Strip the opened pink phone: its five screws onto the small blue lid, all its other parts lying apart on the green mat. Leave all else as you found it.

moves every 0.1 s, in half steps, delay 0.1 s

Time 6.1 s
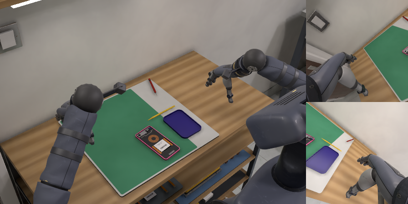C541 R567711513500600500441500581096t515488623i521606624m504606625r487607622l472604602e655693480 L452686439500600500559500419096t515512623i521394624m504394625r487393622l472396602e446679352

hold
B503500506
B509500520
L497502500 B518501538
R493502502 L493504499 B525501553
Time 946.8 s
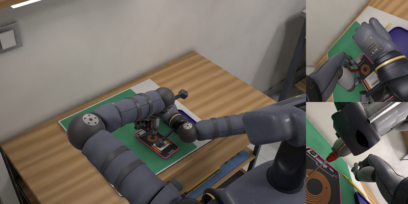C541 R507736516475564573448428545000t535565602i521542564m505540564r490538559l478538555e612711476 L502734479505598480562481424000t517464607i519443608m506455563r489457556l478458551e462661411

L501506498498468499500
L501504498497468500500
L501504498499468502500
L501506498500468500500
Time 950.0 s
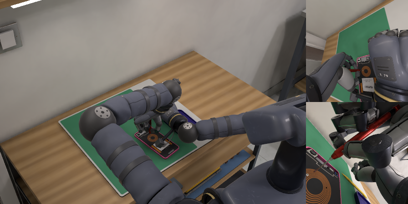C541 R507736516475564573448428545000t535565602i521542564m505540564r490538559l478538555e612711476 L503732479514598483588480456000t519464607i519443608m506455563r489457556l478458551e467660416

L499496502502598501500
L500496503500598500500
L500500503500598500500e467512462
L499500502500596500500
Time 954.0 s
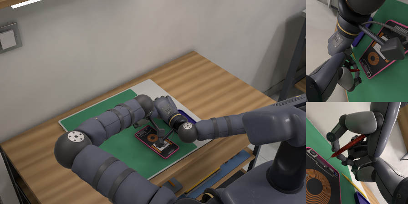C541 R507736516475564573448428545000t535565602i521542564m505540564r490538559l478538555e612711476 L493736493454586521434482427000t517464607i519443608m506455563r489457556l478458551e454670404

L500504497498500499500
hold
Lt502493497i501505498
Lt501495497i500504498
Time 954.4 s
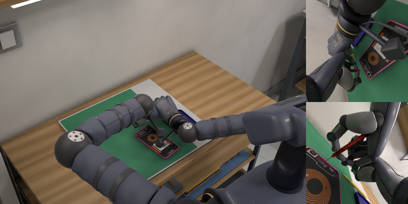C541 R507736516475564573448428545000t535565602i521542564m505540564r490538559l478538555e612711476 L493736493454586521434483427000t517464607i519443608m506455563r489457556l478458551e454670404

L501506498498500499500i500503499m500500501r500500501l500500501
L503506497497500497500t501496498m500501502r500501502
Li500502499m500501503r500501503l501501502
L503506497497500497500m500501504r500501503l501501503
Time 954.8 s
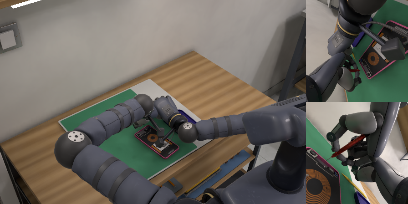C541 R507736516475564573448428545000t535565602i521542564m505540564r490538559l478538555e612711476 L493736493455587520434483427000t517464607i518443608m506455563r490457557l478458552e454670404

L503506497497500497500t501497498m500501504r500501503l501501503
L503506497497500497500i500502499m500501504
L503506497497500497500r500501502
Ll500501501
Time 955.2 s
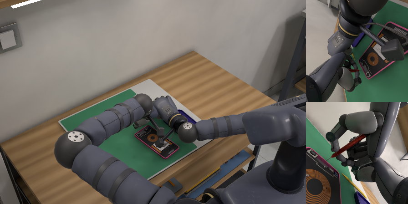C541 R507736516475564573448428545000t535565602i521542564m505540564r490538559l478538555e612711476 L494737493456587519434483427000t517464607i518443608m506456567r490459560l479460555e454670404

Lt501497499m501500502
Lr500500501l501500501
Lm501501502l501500501
Li500501500m500501502r500500501
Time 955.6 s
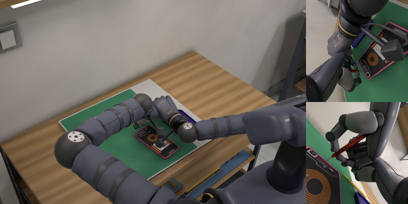C541 R507736516475564573448428545000t535565602i521542564m505540564r490538559l478538555e612711476 L494737493456588519434483427000t517465607i518443608m506455569r490459562l478460556e454670404

hold
hold
Li500501499
hold
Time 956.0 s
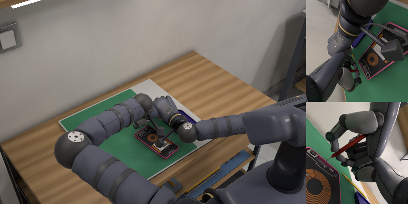C541 R507736516475564573448428545000t535565602i521542564m505540564r490538559l478538555e612711476 L494737493456588519434483427001t517465607i518443608m506455569r490459563l479460557e454670404

hold
hold
hold
hold
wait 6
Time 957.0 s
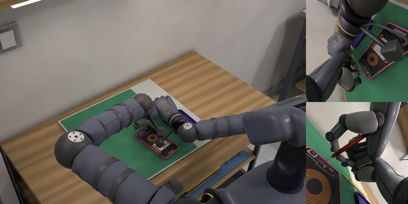C541 R507736516475564573448428545000t535565602i521542564m505540564r490538559l478538555e612711476 L494737493456588519434483427000t517465607i518443608m506456570r490459563l479460557e454670404

hold
Lt501496498i500502499
Lt502493497i501504498m500501500r500500499
Lt502491496i501506497m501500497r500500497l500500498
hold
Lr500500497l501499498
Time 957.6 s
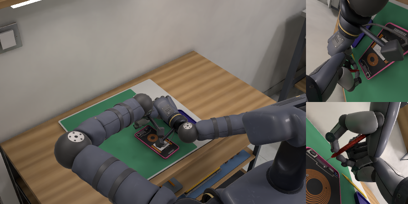C541 R507736516475564573448428545000t535565602i521542564m505540564r490538559l478538555e612711476 L494737493456588519434483427000t517464607i518443608m506455569r490459561l479460556e454670404

Lm500500497r500499497l501499498
Lm500500497l500499498
Lr500499498l500500498
L500504500
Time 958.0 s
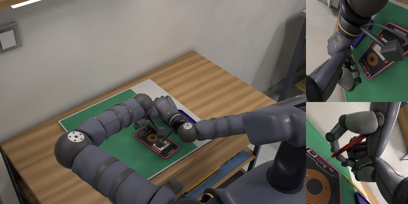C541 R507736516475564573448428545000t535565602i521542564m505540564r490538559l478538555e612711476 L494737493456588519434483427000t517464607i518443608m506455566r490459558l479459553e454670404

Lm500500497r500499498l500499498
L500502500499500502500
L500502500500500503500
L500500500
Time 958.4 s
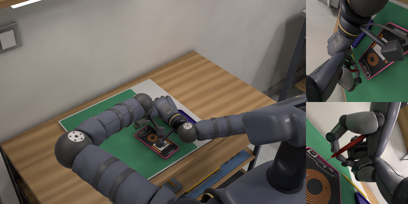C541 R507736516475564573448428545000t535565602i521542564m505540564r490538559l478538555e612711476 L494737493455588519434482427000t518464607i518443608m506455564r490458556l478458551e454670404

L498496499t501493496r500499500
L497490500497500497500t501492496
L497484503495500493500
L500476503490502490500
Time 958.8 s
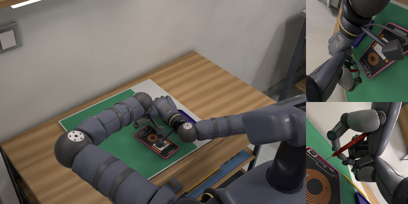C541 R507736516475564573448428545000t535565602i521542564m505540564r490538559l478538555e612711476 L493735493456588518434482427000t518464607i518443608m506455564r490457556l478458551e454669404

L500474500486506489500
L506480492485518490500
L511490483485528493500e500498500
L512496479485532493500
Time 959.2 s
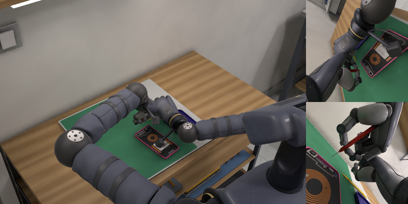C541 R507736516475564573448428545000t535565602i521542564m505540564r490538559l478538555e612711476 L495731492464593512426480436000t518464607i518443608m506455564r490457556l478458551e455669404

L512498479485532493500
L515500479484532492500
L515498479484532492500
L515498479485532493500
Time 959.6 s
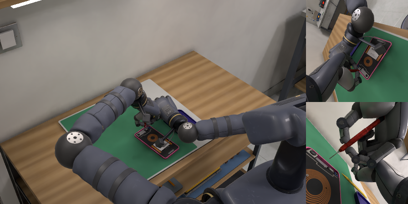C541 R507736516475564573448428545000t535565602i521542564m505540564r490538559l478538555e612711476 L498731487473596509412479458000t518464607i518443608m506455564r490457556l478458551e455670404

L515498479485532493500
L515498479484530494500
L512498482485530496500
L510504488490530497500e513504516
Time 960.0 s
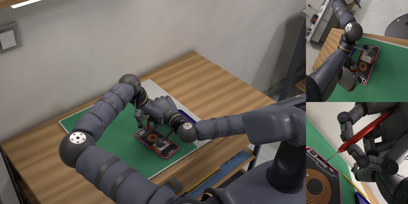C541 R507736516475564573448428545000t535565602i521542564m505540564r490538559l478538555e612711476 L501730482479598504404480483000t518464607i518443608m506455564r490457556l478458551e456673407

L505508494496528499500e511504515
L503506497498514499500e505506507
L501504498500498500500
L497504500500488500500
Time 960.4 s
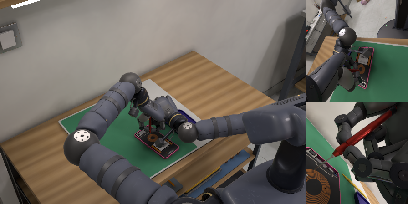C541 R507736516475564573448428545000t535565602i521542564m505540564r490538559l478538555e612711476 L503732481481598504402481498000t518464607i518443608m506455564r490457556l478458551e458675410

L499504502500484500500
L500504500500484500500
L501502498500484500500
L500500500500486500500
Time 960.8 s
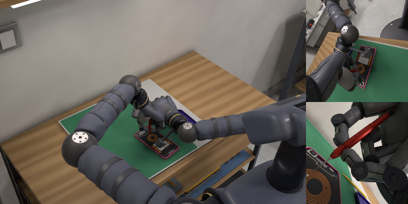C541 R507736516475564573448428545000t535565602i521542564m505540564r490538559l478538555e612711476 L502733481480598502403481487000t518464607i518443608m506455564r490457556l478458551e457675408

L500500500500490500500
L500500500500494500500
hold
hold
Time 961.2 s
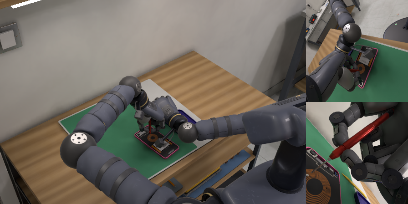C541 R507736516475564573448428545000t535565602i521542564m505540564r490538559l478538555e612711476 L502733481480598500404481480000t518464607i518443608m506455564r490457556l478458551e457675407

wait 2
L501502498503498503500
L501504498
L500504497503498503500
L500502500502496501500
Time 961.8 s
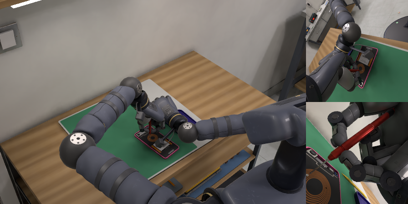C541 R507736516475564573448428545000t535565602i521542564m505540564r490538559l478538555e612711476 L502733481479598502404480479000t518464607i518443608m506455564r490457556l478458551e456675407

L500502500500494500500
L500502500500494500500
L500502500500494500500e498492496
hold
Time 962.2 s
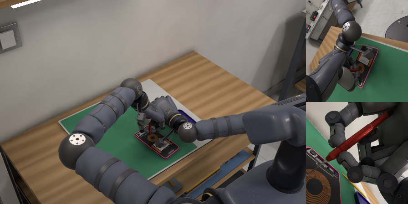C541 R507736516475564573448428545000t535565602i521542564m505540564r490538559l478538555e612711476 L502734480479598501405480475000t518464607i518443608m506455564r490457556l478458551e456674406

L500502500500498500500
L501504498500496500500
hold
hold
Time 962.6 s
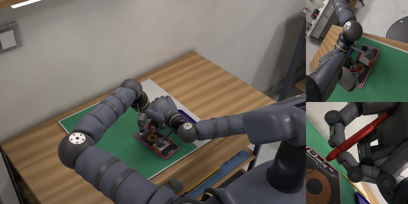C541 R507736516475564573448428545000t535565602i521542564m505540564r490538559l478538555e612711476 L502734480479598501406480473000t518464607i518443608m506455564r490457556l478458551e455673406

hold
hold
L500504500500496500500
L500504500500492500500
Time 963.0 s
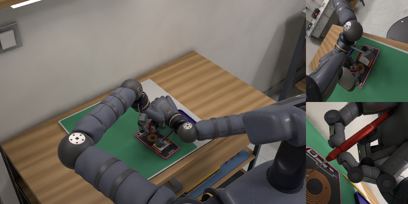C541 R507736516475564573448428545000t535565602i521542564m505540564r490538559l478538555e612711476 L502734480479598501406480472000t518464607i518443608m506455563r490457556l478458551e455673406

L500506500500486500500
L497506500500480500500
L497506500500476500500t500492495
L497506500498472499500
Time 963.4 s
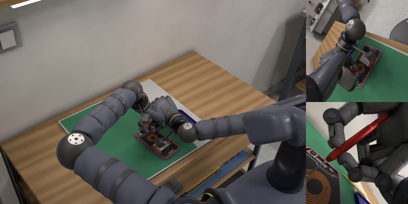C541 R507736516475564573448428545000t535565602i521542564m505540564r490538559l478538555e612711476 L502734480479598499409480463000t518464607i519443608m506455563r490457556l478458551e455673405

L497506500498470499500
L498506499500470500500
L498506499500470500500e498482493
L497506500500472500500
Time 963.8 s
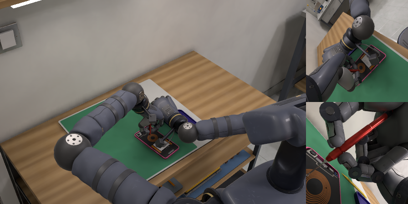C541 R507736516475564573448428545000t535565602i521542564m505540564r490538559l478538555e612711476 L502734480480598494419480444000t518464606i519443607m506455563r490457556l478458551e454671403

L497506500499472502500
L498506499499470502500
L498506499500470500500
L498506499500470500500
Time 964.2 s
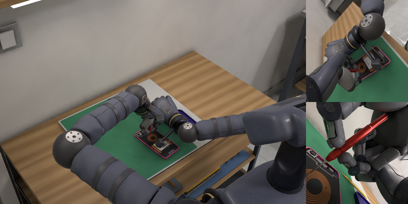C541 R507736516475564573448428545000t535565602i521542564m505540564r490538559l478538555e612711476 L502734480481598490433480428000t518464606i519443607m506455563r490457556l478458551e454668402

L497506500500470500500
L498506499500470500500
L498506499500470500500
L498506499500470500500
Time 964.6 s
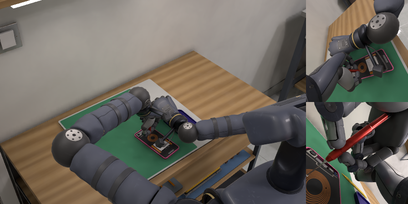C541 R507736516475564573448428545000t535565602i521542564m505540564r490538559l478538555e612711476 L502734480484598487451480415000t518464606i519443607m506455563r490457556l478458551e454665401

L498506499499470502500e508484506
L498506499499470502500
L498506499500470500500
L498506499498470499500
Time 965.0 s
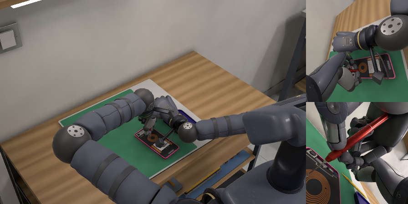C541 R507736516475564573448428545000t535565602i521542564m505540564r490538559l478538555e612711476 L502734480487598483471480406000t518464606i519443607m506455563r490457556l478458551e455662402

L498506499498470499500
L500506500499472502500
L500506500499478502500
L498506499500484500500
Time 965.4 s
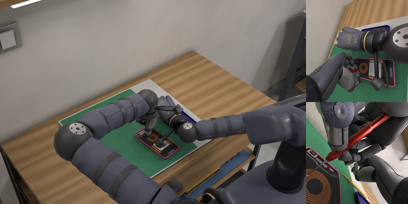C541 R507736516475564573448428545000t535565602i521542564m505540564r490538559l478538555e612711476 L502734480492598481491480402000t518464606i519443607m506455563r490457556l478458551e456661403

hold
hold
L500506500
hold
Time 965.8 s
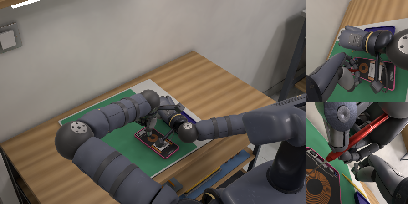C541 R507736516475564573448428545000t535565602i521542564m505540564r490538559l478538555e612711476 L502734480493598481498481402000t518464606i519443607m506455563r490457556l478458551e456661403

hold
hold
L500506500499494502500e505492504
L500506500497488500500
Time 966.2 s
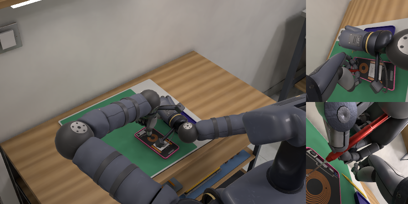C541 R507736516475564573448428545000t535565602i521542564m505540564r490538559l478538555e612711476 L502734480493598481498481402000t518464606i519443607m506455563r490457556l478458551e456661403

L500506500498484499500
L498506499500480500500
L500504497500474500500
L500506500500470500500
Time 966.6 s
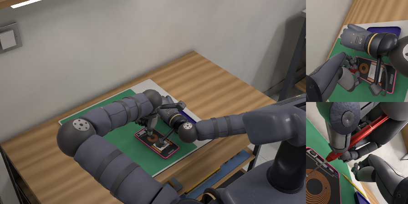C541 R507736516475564573448428545000t535565602i521542564m505540564r490538559l478538555e612711476 L502734479495598480509480402000t518464606i519443607m506455563r490457556l478458551e457659405

L500506500499468502500
L500504497499468502500
L500506497500468500500e514494514
L500506500498468499500
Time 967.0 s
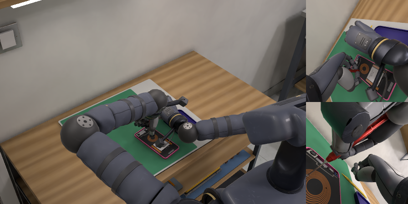C541 R507736516475564573448428545000t535565602i521542564m505540564r490538559l478538555e612711476 L502734479501598479534481408000t518464606i519443607m506455563r490457556l478458551e460658407

L501506498498468499500
L501506498500468500500
L501506498499468502500
L501506498497468500500
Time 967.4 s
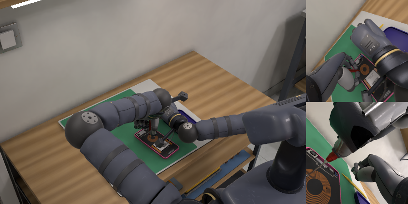C541 R507736516475564573448428545000t535565602i521542564m505540564r490538559l478538555e612711476 L502734479505598480552480417000t518464606i519443607m506455563r490457556l478458551e462658409

L501506498498468499500e515492513
L501506498500468500500
L500504497500468500500
L501506498498468499500
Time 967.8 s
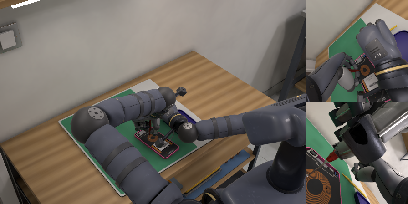C541 R507736516475564573448428545000t535565602i521542564m505540564r490538559l478538555e612711476 L503734479510598482570480432000t518464606i519443607m506455563r490457556l478458551e465656412

L501506498498468499500
L501504498499468502500
L501506498499468502500
L501506498498468499500
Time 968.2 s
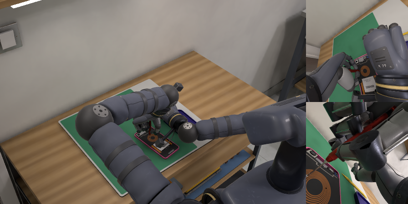C541 R507736516475564573448428545000t535565602i521542564m505540564r490538559l478538555e612711476 L503734479514598485585480450000t518464606i519443607m506455563r490457556l478458551e468657415

L501506498498468499500
L501506498500468500500
L501506498500468500500t500491495i501505499
L501506498498468499500e515500513
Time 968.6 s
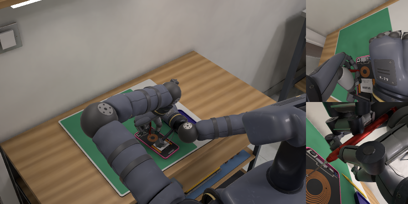C541 R507736516475564573448428545000t535565602i521542564m505540564r490538559l478538555e612711476 L503734479517598489594480472000t518464606i519443607m506455563r490457556l478458551e470657417

L501506498497468500500
L500506500499468502500
L500506500500468500500
L501506498498468499500
